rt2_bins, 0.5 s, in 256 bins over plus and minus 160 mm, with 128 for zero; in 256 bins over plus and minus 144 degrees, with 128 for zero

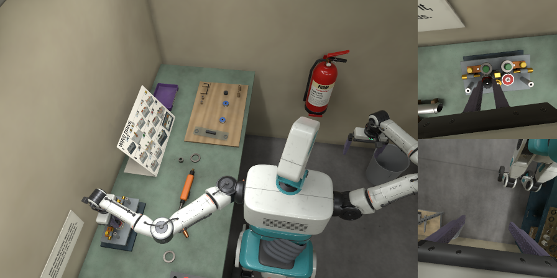R 382 -336 219, 0 0 -100, 0 100 0, 128. L -90 750 122, 0 0 -100, 100 5 0, 26. Base. Camera -570 110 1600, 55 16 -82, 18 -98 -7

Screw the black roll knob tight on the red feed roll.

0 128 128 128 128 128 128 0 128 128 128 128 128 149 173 128 128 128
